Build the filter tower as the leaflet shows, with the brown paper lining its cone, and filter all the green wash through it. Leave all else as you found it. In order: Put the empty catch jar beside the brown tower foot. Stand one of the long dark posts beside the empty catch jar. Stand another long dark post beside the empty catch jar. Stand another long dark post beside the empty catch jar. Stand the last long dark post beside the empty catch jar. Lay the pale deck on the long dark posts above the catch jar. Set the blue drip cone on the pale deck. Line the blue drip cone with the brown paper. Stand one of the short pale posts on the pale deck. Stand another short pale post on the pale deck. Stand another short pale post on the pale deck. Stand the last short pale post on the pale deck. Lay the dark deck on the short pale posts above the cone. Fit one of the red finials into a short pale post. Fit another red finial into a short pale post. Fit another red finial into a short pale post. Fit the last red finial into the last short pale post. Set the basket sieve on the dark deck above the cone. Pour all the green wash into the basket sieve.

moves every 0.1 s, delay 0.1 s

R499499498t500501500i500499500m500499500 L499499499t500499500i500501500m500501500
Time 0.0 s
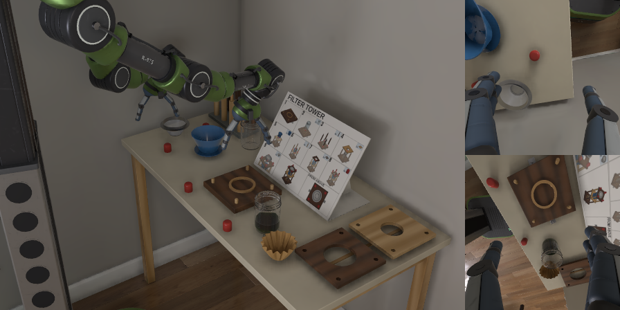C531 R513733655500600500596500530126t500425646i512574647m488574647e473654599 L430756747500600500404500470126t500575645i512426647m488426647e405685678

R503503494501503499500t500509500i500491500m500491500 L506500499501500499500t500491500i500509500m500509500
R508508488501506499500t500512500i500488500m500488500 L516501499503501498500t500488500i500512500m500512500
R515517474501512499500t500511500i500489500m500489500 L530505496503499497500t500489500i500511500m500511500
R519523458499517501500t500510499i500490499m500490499 L543511491501496497500t500489500i500510500m500510500
R522529444498522502500t500511500i500489500m500489500 L553515487499491497500t500495501i500503501m500503501
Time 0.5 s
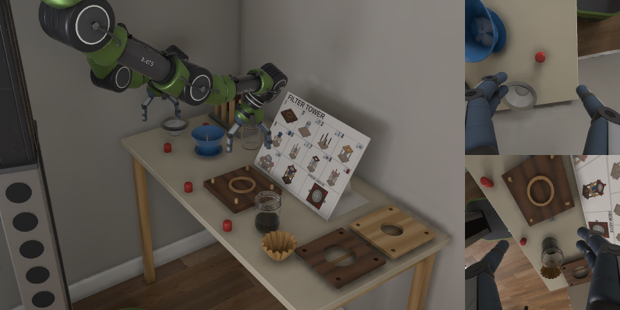C531 R516736651501600500597499523107t500437646i512561647m488561647e473656597 L436757747502600502405502470108t500563646i512438647m488438647e406685678

R524531436498524502500t500511500i500489500m500489500 L561516485497486498500t500484501i500512501m500512501
R525531432498526501500t500512500i500488500m500488500 L562513483495481498500t500499500i500501500m500501500
R524529430499526501500t500504500i500497500m500497500 L560509482495478499500t500487500i500510500m500510500
R522527428499527501500t500516499i500488500m500488500 L554505479495476499500t500504499i500497499m500497499
R520524426499526501500t500502500i500498500m500498500 L549502476496476499500t500504499i500498499m500498499
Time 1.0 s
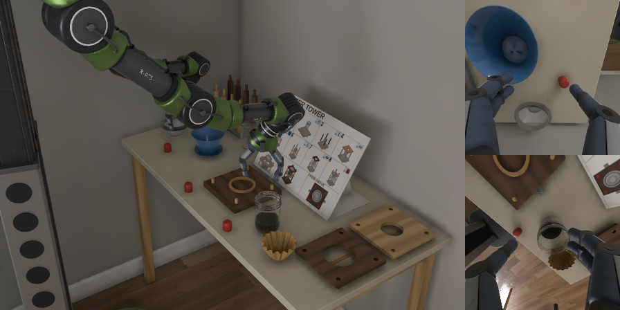C531 R526748627498600498600502491080t500451646i512548647m488548647e476664582 L458763741504600498413502451086t500551647i512447648m488447648e418678687

R517521424499526501500t500514498i500488499m500488499 L545499472496475499500
R516518422499525500500t500496500i500502500m500502500 L542498468497475499500
R513515421499525501500 L540497463497475499500
R511513421498524500500i500505500m500505500 L538496460498475498500
R509511421499524501500 L536494456498475497500
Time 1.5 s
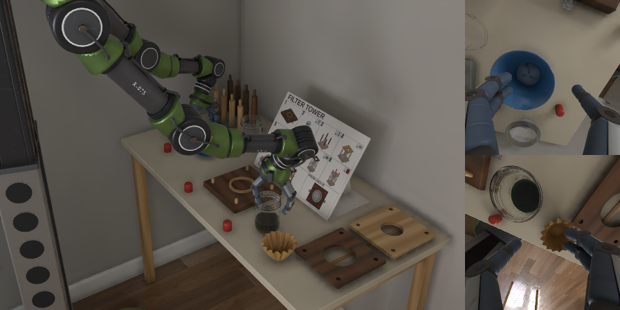C531 R533756598496600498591503458071t500456645i512544647m488544647e474673565 L476763730505600496433500426096t500557646i512444647m488444647e428672690

R507508420499524500500 L533492454498475497500
R504506419499524500500 L531487451497475497500
R502504419499523500500 L528482448497475497500
R500503419498523500500 L527477445496476497500
R499501419499523500500 L527473443496477497500
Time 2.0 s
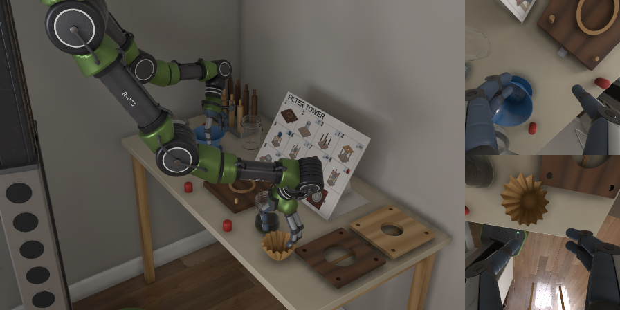C531 R535759568495600499573503432074t500454646i512545647m488545647e468678550 L489759713510599496461500408096t500557646i512444647m488444647e426678680

R497500420498523500500 L527473445496481498500
R496498420499523499500 L527476450497485498500
R495497420498523499500 L525482459497489499500
R494497420498523499500 L522488470
R493495420498523499500 L515493481
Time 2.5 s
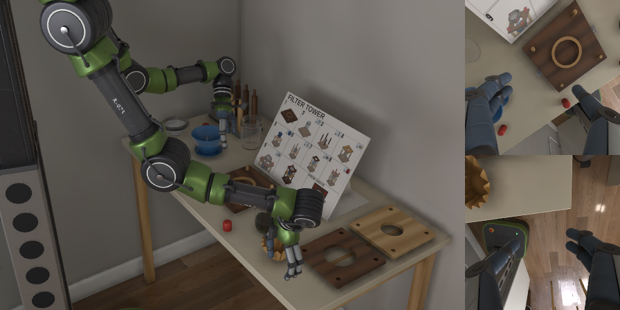C531 R534759537495600499549502413074t500454646i512545647m488545647e464681538 L499750693513599495483497402096t500557646i512444647m488444647e421683670

R492495421498523498500 L508496490
R490493421498523498500
R489493421498523498500 L500499499500500499500
R488492425498522498500
R489492431498520497500
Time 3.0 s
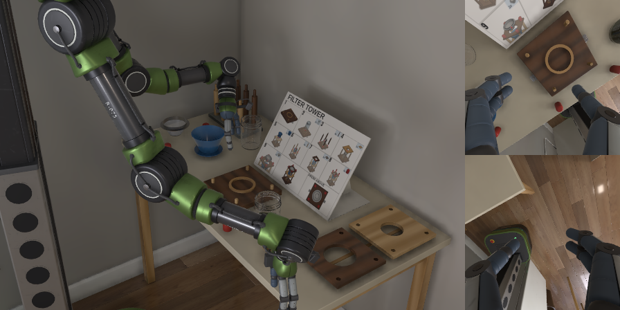C531 R531757504497600499518499402074t500454646i512545647m488545647e460680525 L503749690514599494485496401096t500557646i512444647m488444647e423683669

R490493443498517498500
R492494456499513498500
R494495471499509499500
hold
R497498494
